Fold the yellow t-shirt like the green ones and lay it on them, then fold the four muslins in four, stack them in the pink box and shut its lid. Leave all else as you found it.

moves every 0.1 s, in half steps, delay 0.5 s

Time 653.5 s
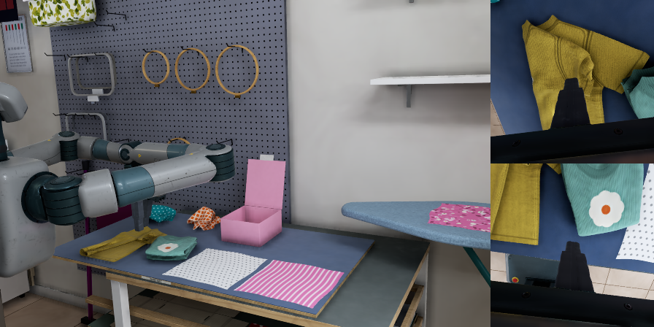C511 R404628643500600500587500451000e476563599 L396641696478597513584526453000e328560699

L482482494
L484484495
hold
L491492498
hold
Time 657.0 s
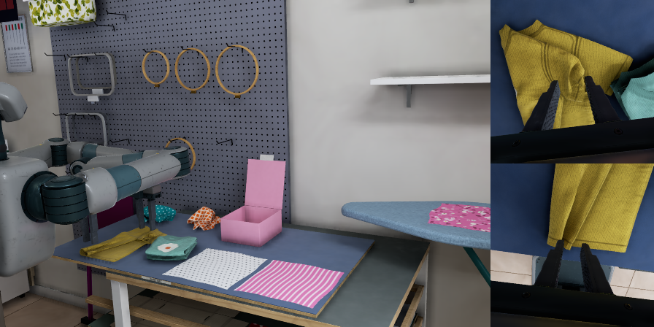C511 R355643660500600500587500451029e437569641 L399645696500600500587500451044e315567706

R497528500 L500522497
R498526499 L498520499
hold
hold
hold
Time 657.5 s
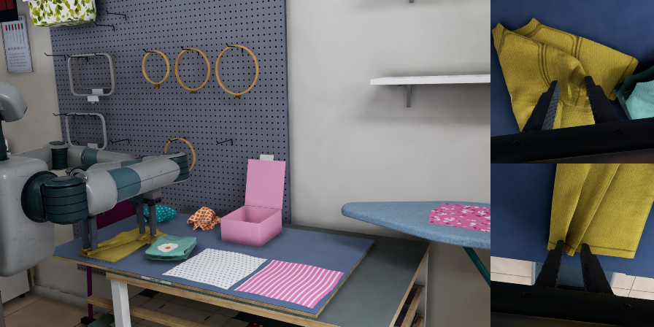C511 R354650661500600500587500451029e436574642 L399651696501600500587499451044e315570706

hold
hold
R500500497500500500495 L501498498500500500492
hold
hold
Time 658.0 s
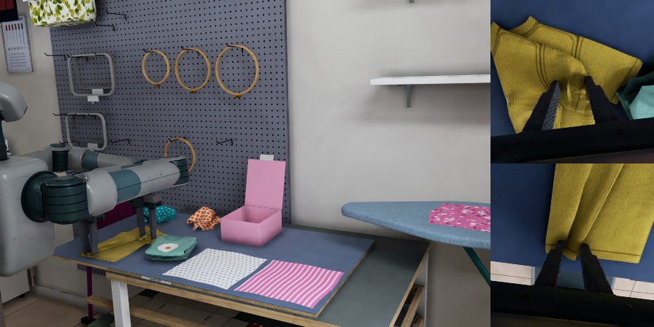C511 R354654661500600500587500451029e436577643 L399654696501600500587499451044e315573706

R498500499 L498498499
R498500499500500500495 L498498499500500500492
hold
hold
hold
R500500497500500500495 L500498497500500500493
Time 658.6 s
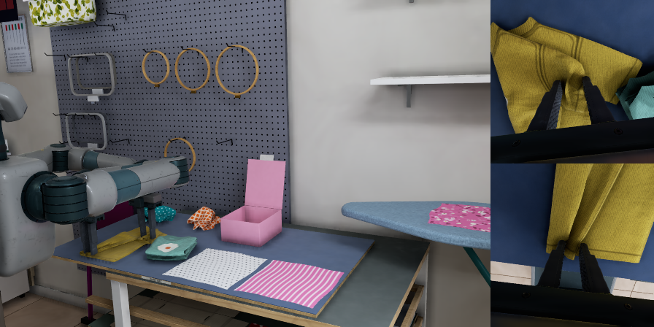C511 R354654661500600500587500451024e436577642 L399654696501600500587499451036e315573706

hold
R500500497500500500493 L500498497500500500493
R501500498500500500493
R501498498500500500495
hold
hold
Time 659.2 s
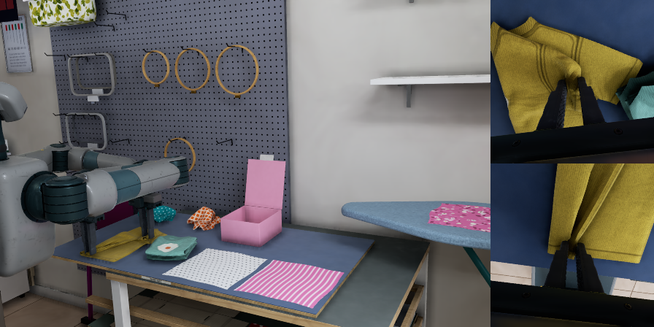C511 R354654661500600500587500451014e436577643 L399654696501600500587499451021e315573706

R498500499
L498498499500500500493
L498498499500500500493
L498498499500500500494
hold
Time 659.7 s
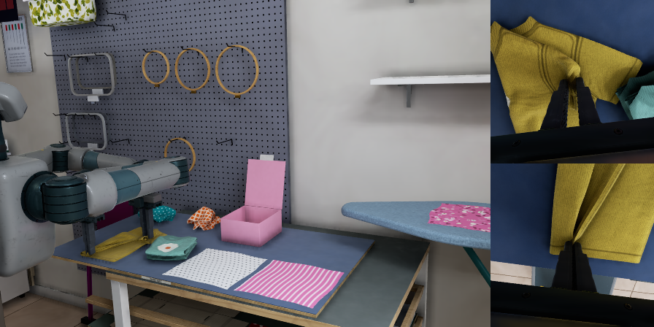C511 R354654661499600500587501451002e436578642 L399654696500600499587499451014e315573706

hold
hold
L500500500500500500490
hold
hold
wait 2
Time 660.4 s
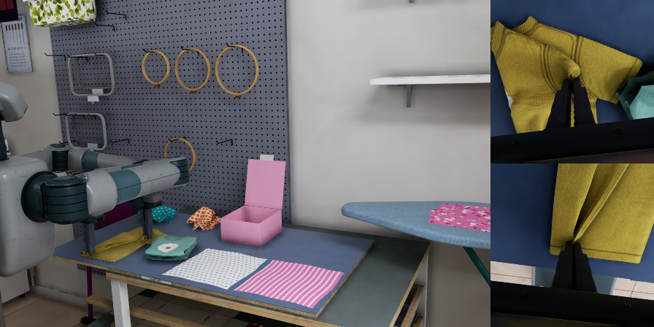C511 R354654661500600500587500451002e436578642 L399654696500600499587499451006e315573706

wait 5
R501492498 L498490499
R501486498 L497482500e500486500
R501478498 L494472501
R501474498 L493468502503500500500
R500472497500500497500 L491466506
R501472498 L490464507
R500470497 L487462508
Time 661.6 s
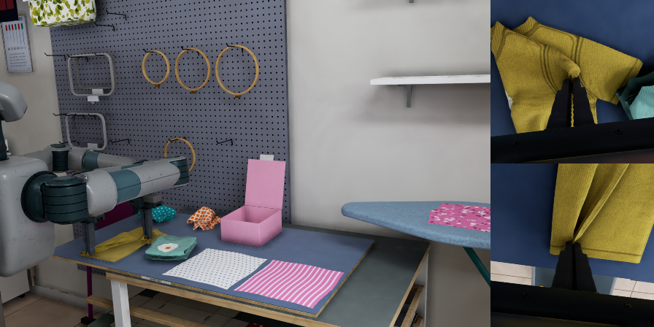C511 R354654661500600500587500451002e436578642 L399654696500600499587499451005e315573706

R500470497 L484462508
R500468497 L483462510
R498468499 L480462510
R500466500 L478462513
R497466500 L475460514
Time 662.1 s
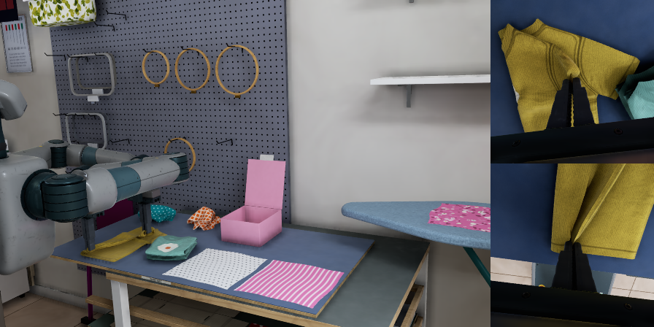C511 R354649661500600500587500451002e436574643 L398648697501600500587500451005e314569707

R493466502 L470460517
R486464505 L463460520
R484466508 L459462522
R480468510 L455464524e460476508
R479476512e481484509 L454470526e460480508
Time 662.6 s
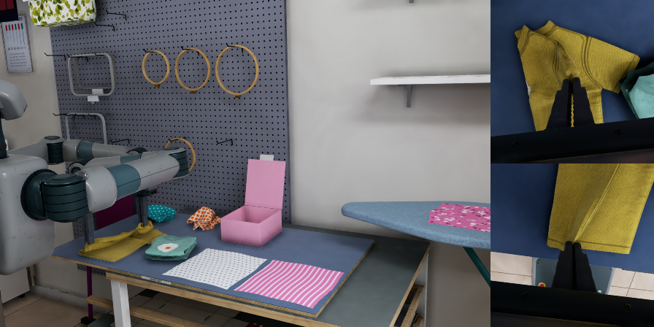C511 R354644661501600500587499451002e436570643 L394641700501600500587500451005e310565708

R476482512 L454476526500500503500
R475488514 L455484524
R473494513 L455488524
R472498514 L455494524
R471500516 L457494525
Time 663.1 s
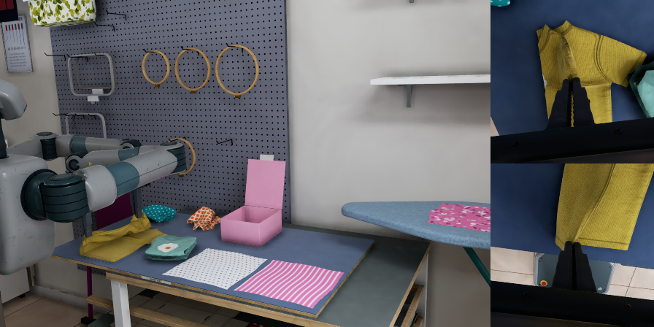C511 R352637662501600500587499451002e434566644 L388634704501600500587500451005e303561710

R468502516 L458496524
R469502519 L458496524
R468506516 L459500522
R470508517 L462502522
R470512517 L463508520
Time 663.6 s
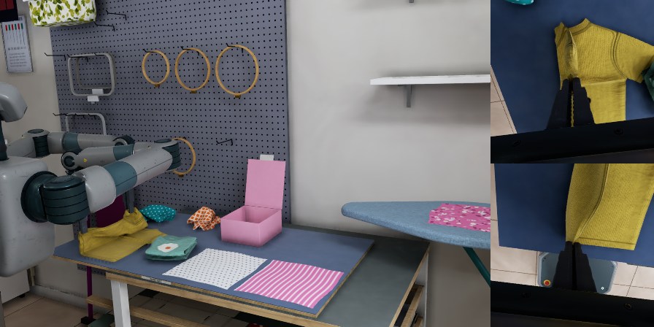C511 R347635665501600500587499451002e429564646 L379631709500600500587500451005e294559711

R470516517 L466514520
R471520516 L466518520
R472524514 L467522518
R473524513 L470522517
R475524514 L471522516e473512503
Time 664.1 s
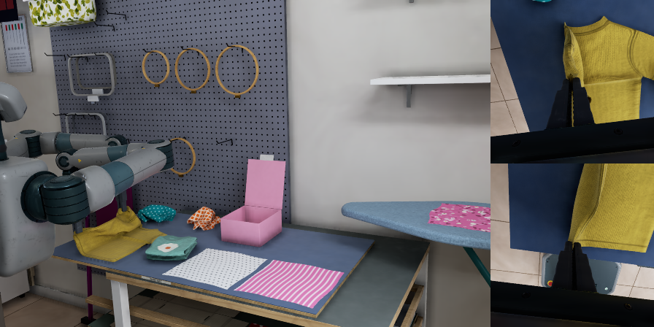C511 R341636668501600499587499451002e423565649 L371631714500600500587500451005e286559713

R476522512 L472522514e476510502
R479520512 L473520513
R480516510 L474520511
R481516509 L477518511
R482516507 L479518512
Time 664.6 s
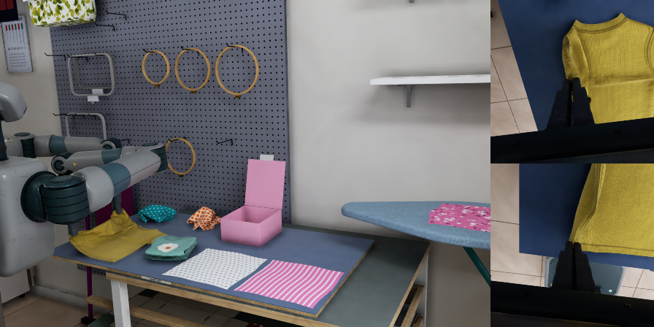C511 R336640672501600499587499451002e417568651 L364635718500600500587500451005e280562714

R485516507 L479516512
R486514505 L482516511
R488514506 L484516508
R489512504 L485516507
R491510506 L486514505
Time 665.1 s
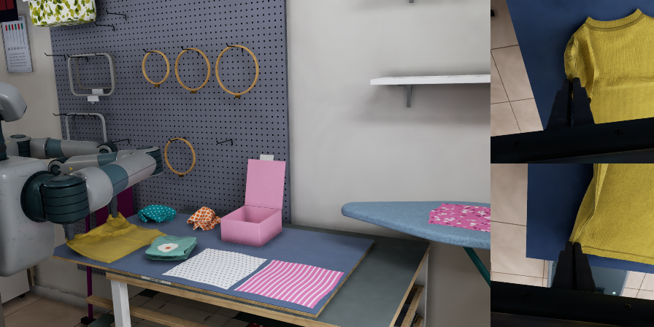C511 R331645674501600500587499451002e412570653 L359639721500600500587501451005e275564714

R493506502 L489508504
L494504501
hold
hold
hold
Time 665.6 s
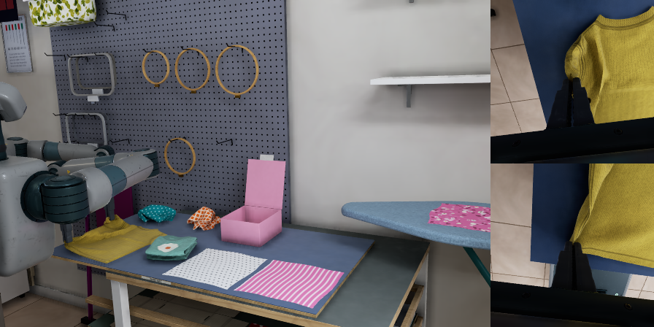C511 R328648676501600500587499451002e409573654 L355643723500600500587501451005e272566714

hold
hold
hold
R502496497 L502496497
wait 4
R504498495 L506494495
R506498492 L513490489
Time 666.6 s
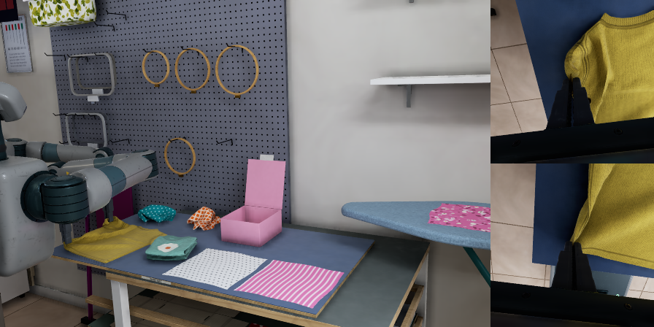C511 R327649677501600500587499451002e408573654 L354644724500600500587501451005e271567714

R508498489 L521488485
R512496487502502501500 L525486483501498498500
R513496485 L527488483
R515498486 L530490480
R516498485 L534492478498500499500
R518500486499500502500 L535496476e536498499
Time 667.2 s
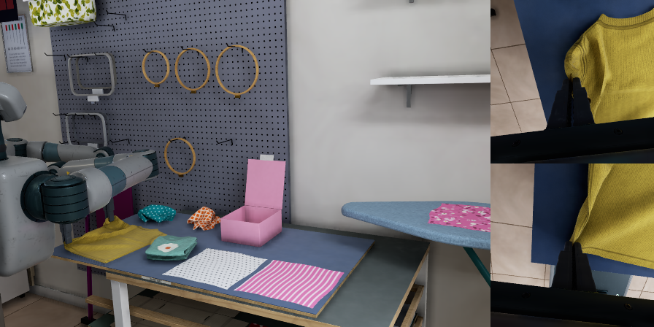C511 R328649676501600500587499451002e409573654 L355643723500600500587501451005e271566714

R518500486 L538500476e541498498
R519502484 L538506476
R519504484 L538512476
R519506487 L535516476
R518506489 L532520477
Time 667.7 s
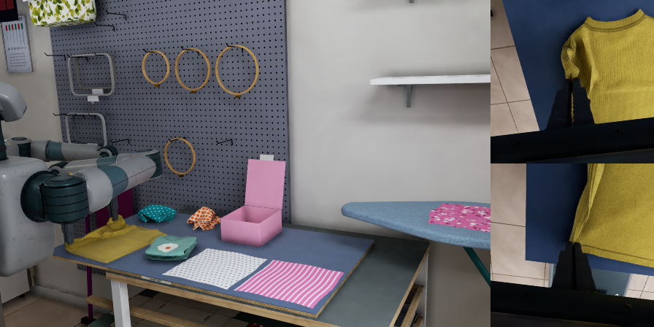C511 R331648674500600500587500451002e412573653 L361642720500600501587500451005e276566714

R516508489 L528520479
R513508489 L525522483
R512508491 L521522485
R512506491 L518522489
R510506493 L516522489
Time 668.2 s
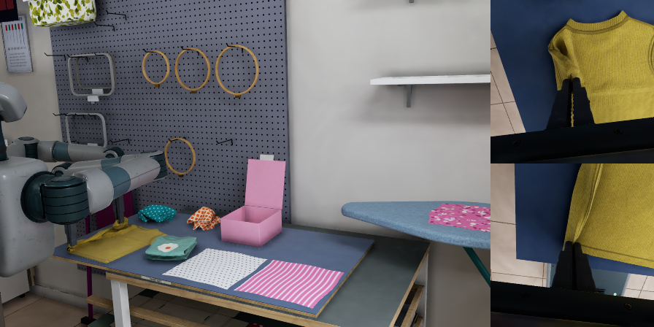C511 R334649671500600500587500451002e416574652 L368644716500600500587500451005e283566714

R508506493 L512522491
R506506495 L509518492
R504504495 L505512494
hold
hold
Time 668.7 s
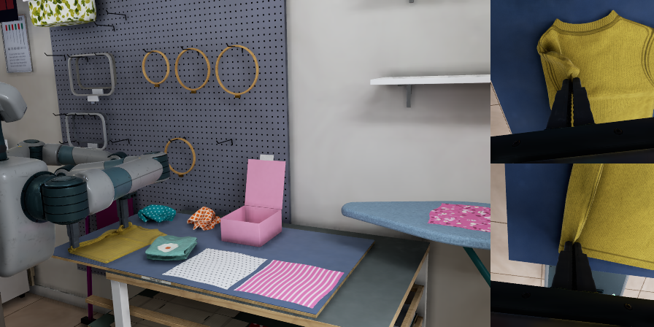C511 R337651670500600500587500451002e419575651 L372648713500600500587500451005e288569713

hold
hold
R502498497 L504500498
R505500496 L506500495
R508500493 L510502493
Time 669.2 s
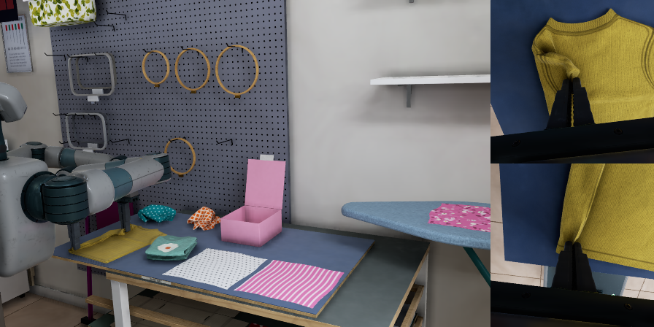C511 R338652669500600500587500451002e420576651 L374652712500600500587500451005e289571713

R510502493501500498500 L512502491
R510502493 L514504491
R510502493 L514504491
R510500493 L514504491
R508500493 L512502491
R506500495
L504500495
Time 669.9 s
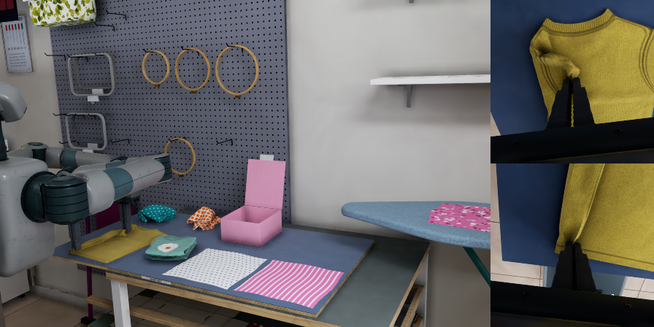C511 R339653669500600500587500451002e421576650 L375652711500600500587500451005e291571713

hold
hold
hold
R502498497500498500510 L502498497502500501510
R504498495500498500509 L505498496502500501511
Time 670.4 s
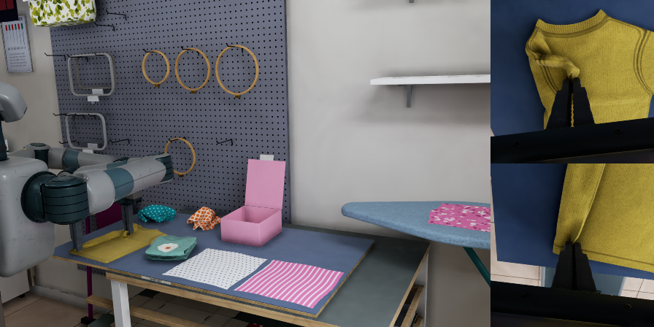C511 R340653668500600500587500451002e422576650 L377653710500600500587500451005e293572713

R505498494 L508498493
R506498495502500501506 L510498493500500500510
R506498495 L512498491
R506498495500500500504 L512498491500502500506
R505498494 L509498492
R505498494 L508498493
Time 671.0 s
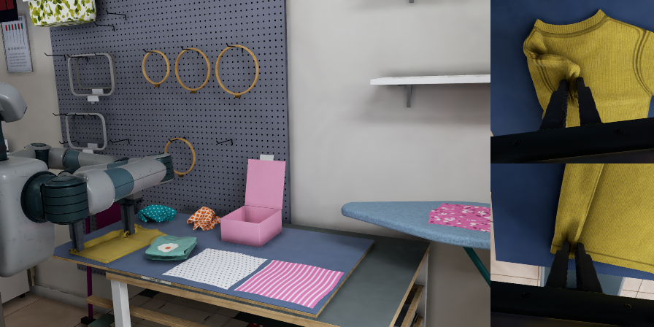C511 R341653668500600500587500451011e422576650 L378653710500600500587500451016e294572713

hold
L504498495
hold
hold
hold
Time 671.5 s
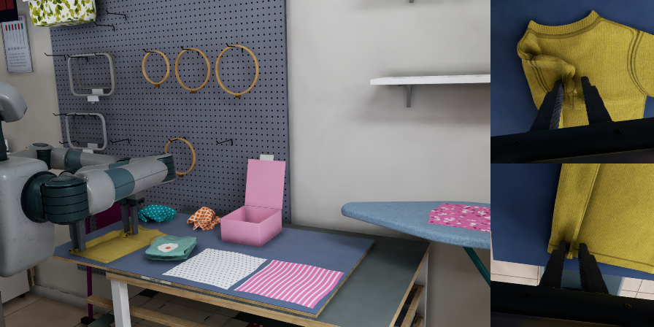C511 R342653667500600500587500451022e424576649 L380653709500600500587500451032e296572712

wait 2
R501494498 L501490498
R501486498 L501484498e508490499
R501480498 L501476498e507484498
R502476497 L501472496499498502500
R501474496 L501470496
R502468497 L502466497
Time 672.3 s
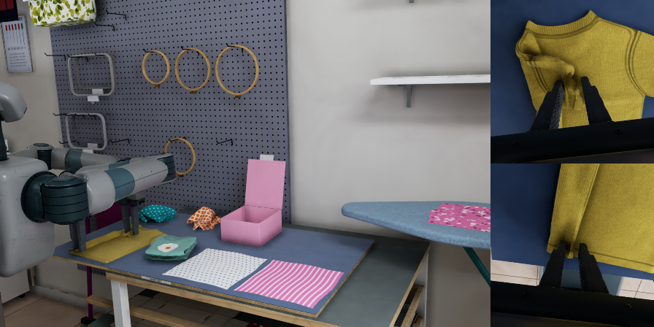C511 R342653667500600500587500451022e424576649 L380653708500600500587500450032e296572712

R502464497e511474496 L501464498
R502462497 L500464497
R508460493 L500464497
R512460491 L498464496
R522458487 L498464493
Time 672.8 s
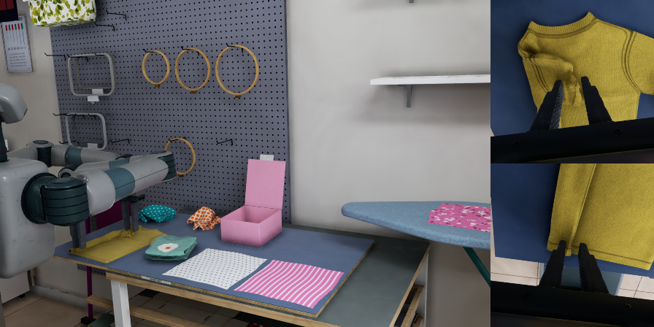C511 R342649667500600500587500451022e424574649 L380649708500600500587500451032e297569712

R533458479 L496462492
R545456473 L494462491
R554456468 L493464490
R563456462 L491466488
R568458458 L489468487
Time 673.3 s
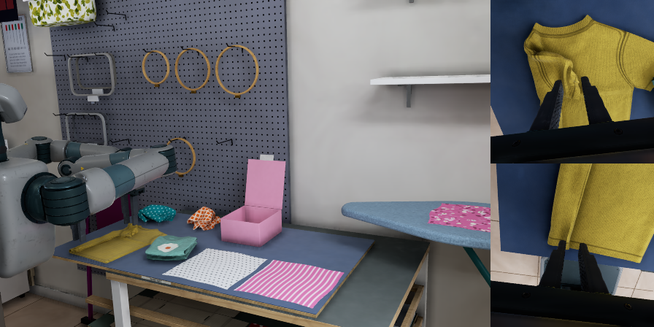C511 R344642666500600500587500451022e425569648 L380642708499600500587500451032e297566712

R572458456 L489468484
R573460455500500500500 L489470484
R573462455 L489472484
R570466455e571478441 L489476484
R565470459 L489478487
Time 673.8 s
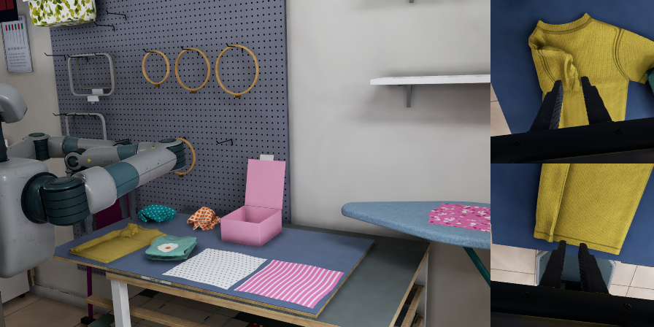C511 R353634661500600500587500451022e434564643 L379636706500600500587500451032e295562712

R558472465 L491482488
R539480474 L493488492
hold
L497496498
R502498497
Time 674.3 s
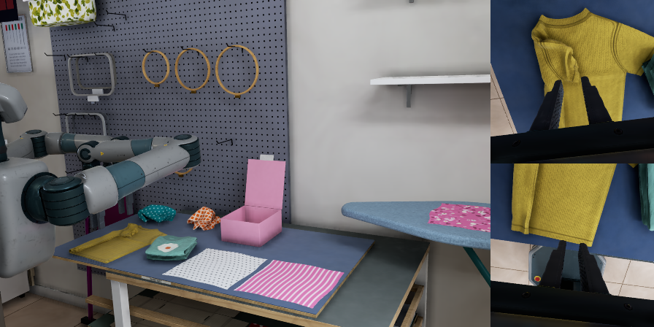C511 R367627653500600501587501451022e448559633 L377631704499600500587500451032e293559712

hold
hold
R517498497500500500497 L486498495
R532498497500500500495 L473498490
R548498496 L462498484
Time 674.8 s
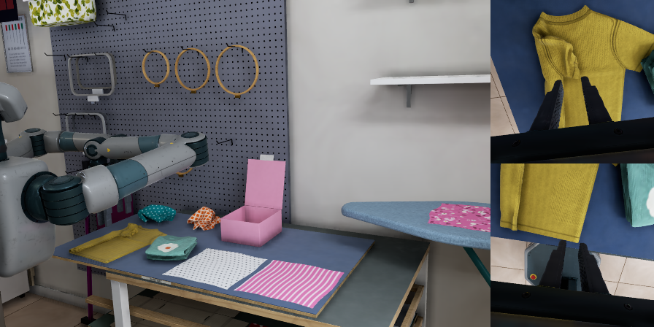C511 R373624649500600501587500451022e454557626 L376629703499600500587500451032e292558712

R556498494500500500497 L457498481500500500497
R561500495 L454498478
R564500497500500500496 L452498474500500500500e458492504
R566500501 L451498472e460494503
R566498504 L452498467e460496503
R567498507 L453498463e463500503
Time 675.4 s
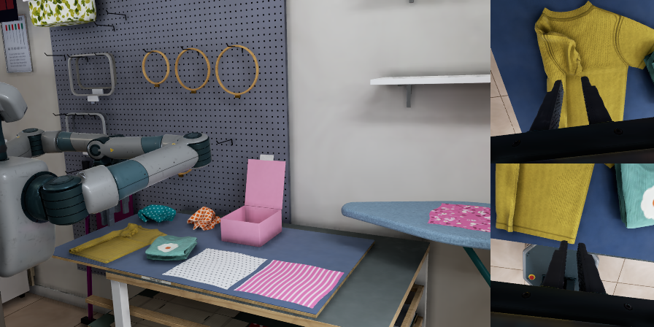C511 R377624649500600500587500451017e458557623 L373629702499600500587500451032e289558712

R563498512498502499490 L455500460500500500500e466502502
R559498518 L458500456500500500497e473496500
R552498524 L460500453500500500497e474500501
R545498530 L462498450e480498500
R537500537500500497500 L468498446e487500501
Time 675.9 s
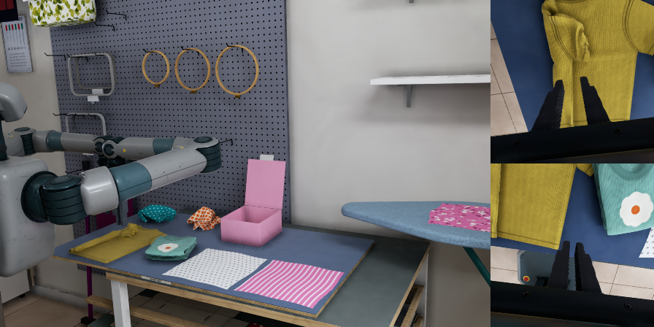C511 R389624649499600500587501451010e466560613 L364629697500600500587500451029e281556713

R529504549499500494500 L473500438e497500500
R523510557498500493500 L482504430e513498499
R516516566498500493500 L493508418e530498500
R511520573498500493500 L504510411e546496499
R507526575498500493500 L512512407
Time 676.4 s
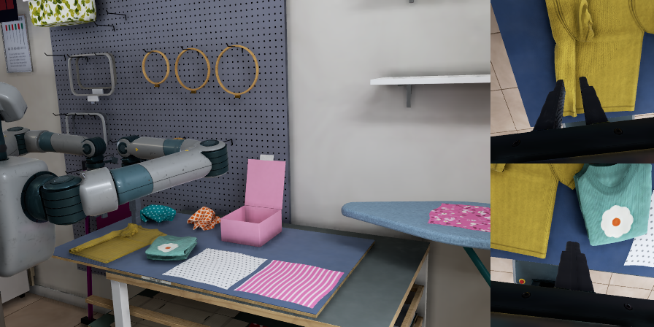C511 R401624653499600499587500451000e471561606 L356629689500600501587500451026e275556713

R504528575496500492500 L519514407
R502532568496500492500 L525514412
R501532560498500493500 L529516420
R502534548499500494500 L533516432
R502534538499500494500 L534516443500502500500
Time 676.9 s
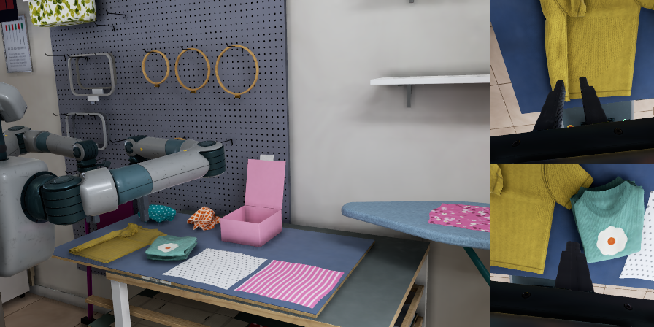C511 R405626664503600497587496451000e468562611 L354630676500600501587500451026e278555713

R502534531 L534518453500504503500
R503536527 L532518459500506503500
R502538521 L532520464502506504500
R500540520 L532520467
R500540517 L531520468502504504500
